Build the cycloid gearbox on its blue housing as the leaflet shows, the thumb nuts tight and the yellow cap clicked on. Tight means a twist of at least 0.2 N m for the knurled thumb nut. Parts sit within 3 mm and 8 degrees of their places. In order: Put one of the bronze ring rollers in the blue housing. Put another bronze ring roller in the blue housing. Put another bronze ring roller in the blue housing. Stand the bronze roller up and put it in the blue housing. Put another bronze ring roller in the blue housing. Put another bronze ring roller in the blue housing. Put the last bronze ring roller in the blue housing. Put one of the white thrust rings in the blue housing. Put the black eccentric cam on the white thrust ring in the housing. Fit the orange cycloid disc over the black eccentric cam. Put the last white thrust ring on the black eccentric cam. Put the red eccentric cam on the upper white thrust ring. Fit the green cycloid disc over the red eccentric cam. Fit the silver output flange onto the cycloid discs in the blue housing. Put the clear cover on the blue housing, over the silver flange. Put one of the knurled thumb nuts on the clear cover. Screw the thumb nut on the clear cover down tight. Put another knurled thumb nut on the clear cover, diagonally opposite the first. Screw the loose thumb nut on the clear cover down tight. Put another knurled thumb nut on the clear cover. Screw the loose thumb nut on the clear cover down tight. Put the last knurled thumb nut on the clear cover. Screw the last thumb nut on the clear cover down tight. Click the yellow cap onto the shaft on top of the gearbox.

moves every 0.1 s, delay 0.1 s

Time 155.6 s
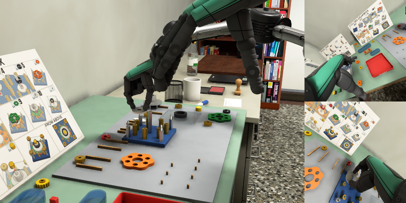C515 R492566486500600500407500536014t515525624i515562625m507545563r490543556l478542551e587513525 L518520358500600500598500479096t515512623i521394624m504394625r487393622l472396602e572522292

R513507520
R506512509
R501510503
R500505501
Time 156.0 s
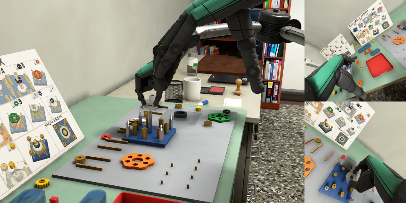C515 R498568495501600500406502535014t515525624i515562625m507545563r490543556l478542551e595515530 L518520359500600500598500479096t515512623i521394624m504394625r487393622l472396602e572522292

hold
hold
R500500500
hold
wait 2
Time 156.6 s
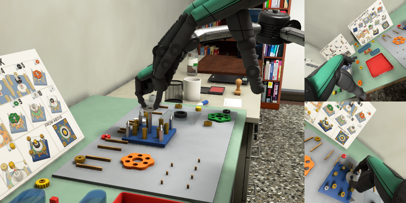C515 R498569496502600500406502535014t515525624i515562625m507545563r490543556l478542551e595516530 L518520358500600500598500479096t515512623i521394624m504394625r487393622l472396602e572522292

R500500499
R500502499
R500504499500500501500
R501505499
R501504500
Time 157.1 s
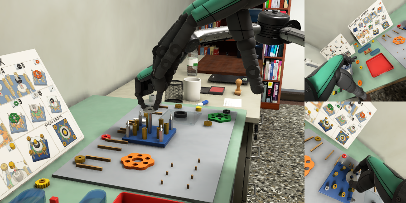C515 R498570495501600500406501535014t515525624i515562625m507545563r490543556l478542551e595516530 L518520358500600500598500479096t515512623i521394624m504394625r487393622l472396602e572522292

R500504500
R500504500
hold
hold
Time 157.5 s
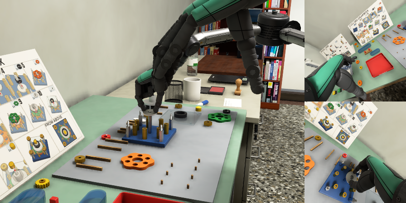C515 R498572495501600500406501535014t515525624i515562625m507545563r490543556l478542551e595517530 L518520358500600500598500479096t515512623i521394624m504394625r487393622l472396602e572522292

hold
R501503501498500501500
R501509501495500502500
R501516502493500502500
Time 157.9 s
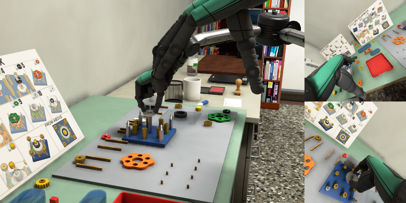C515 R498573495501600499406501535014t515525624i515562625m507545563r490543556l478542551e595517531 L518520358500600500598500479096t515512623i521394624m504394625r487393622l472396602e572522292

R501520502492500503500
R500524502493500502500
R500524501496500502500
R500519501498500501500
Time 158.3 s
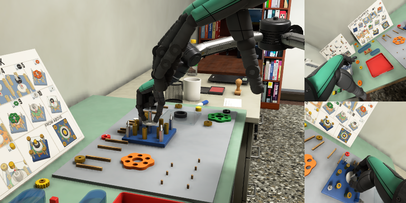C515 R498581495497599488406502535014t515525624i515562625m507545563r490543556l478542551e598522533 L518520359500600500598500479096t515512623i521394624m504394625r487393622l472396602e572522292

R500513500e500502500
R500507500e499498499
hold
hold
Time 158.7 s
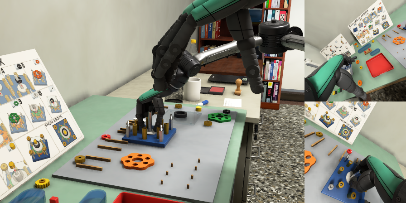C515 R498587496496599486406501535014t515525624i515562625m507545563r490543556l478542551e598523533 L518520358500600500598500479096t515512623i521394624m504394625r487393622l472396602e572521292

hold
R500499500i502487496
R500498500t501512497i501491497m500500502r500499502l500499501
Rt501505499i501500499m500499504r500499503l501499502
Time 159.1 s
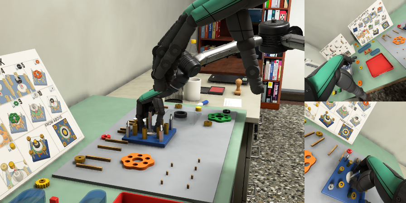C515 R498587496496599487406501535014t515525624i515562625m507545563r490543556l478542551e598523533 L518520358500600500598500479096t515512623i521394624m504394625r487393622l472396602e572521292

R500498500t501501500i500506500m499497508r500497508l501498507
R500489500t501500500i500507500m499499509r500498505l501498507
R500477500r500499503
R501464500r500500502
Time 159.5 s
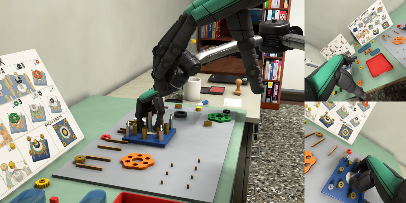C515 R498585496496599487406501535014t515525624i516566625m506543570r490540562l479540557e598522533 L518520358500600500598500479096t515512623i521394624m504394625r487393622l472396602e572521292

R502456501m500500502r500500502l500500501
R508461506500502500500m500500501l500500501
R516474513500504500500t500497500i500503500r500500502
R526491523499506501500t500496500i500504500r500500502
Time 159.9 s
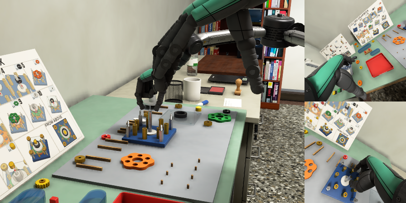C515 R500569497496599487407501536017t515525624i515569625m506543574r490540564l479539559e601518534 L518520358500600500598500479096t515512623i521394624m504394625r487393622l472396602e572521292

R534504530499508501500
R539511534499509501500
R541512535499509501500
R541512536499509501500
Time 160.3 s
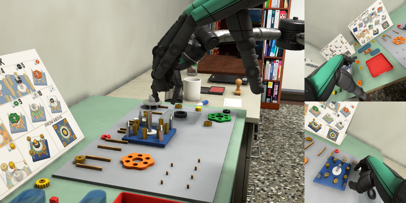C515 R515570510492599486412499547022t515521624i516573625m506543574r490540566l479539560e623524539 L518520359500600500598500479096t515512623i521394624m504394625r487393622l472396602e572521292

R541512536499510500500
R542513536499510500500
R542513536498510501500e551517491
R542512536498509501500e550519487
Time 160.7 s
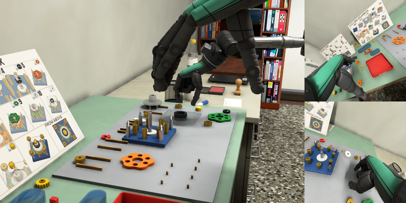C515 R531574523489598486419499558022t515521624i516573625m506543574r490540566l479539560e639529538 L518520358500600500598500479096t515512623i521394624m504394625r487393622l472396602e572521292

R541512536498509501500e546519484
R541512536499510501500e544516481
R542513536499510500500e541514479
R541512535498509500500
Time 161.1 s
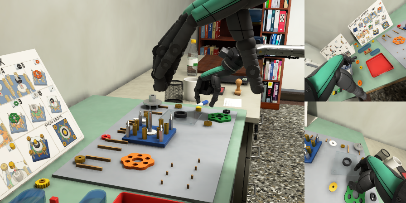C515 R549579538484598485428499569022t515521624i516573625m506543574r490540566l479539560e660537531 L518520359500600500598500479096t515512623i521394624m504394625r487393622l472396602e572522292

R539512534498509501500
R534512529499508501500
R527512523499506500500e518506485
R516513514499504500500
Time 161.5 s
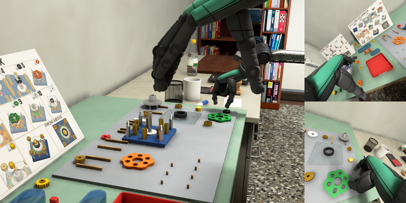C515 R565585552481597485437499578022t515521624i516573625m506543574r490540566l479539560e673540522 L518520359500600500598500479096t515512623i521394624m504394625r487393622l472396602e572522292

R507513507
R503509503
hold
hold
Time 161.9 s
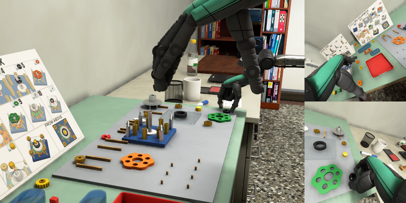C515 R570590556480597485440500580022t515521624i516573625m506543574r490540566l479539560e676541519 L518520358500600500598500479096t515512623i521394624m504394625r487393622l472396602e572522292

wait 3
Rt499496501i499504501
Rt500486502i499515502
Rt500475501i500523501
Rt500472498i500525498
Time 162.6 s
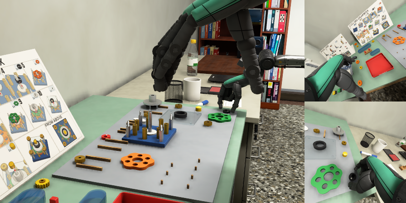C515 R570590556480597485440500580030t515516625i515579627m506543574r490540566l479539560e676541519 L518520358500600500598500479096t515512623i521394624m504394625r487393622l472396602e572522292

Rt500480496i501518496
Rt500489497
hold
Rt500499500
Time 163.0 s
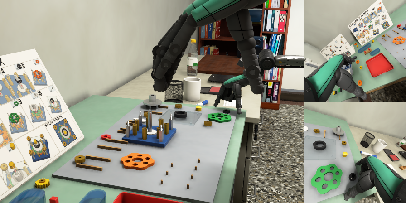C515 R570590556480597485440500580069t515489623i515602625m506543574r490540566l479539560e676541519 L518520358500600500598500479096t515512623i521394624m504394625r487393622l472396602e572522292

hold
hold
Rt500507501i499499500
Rt500512501i499493500
Rt500511501i500490500
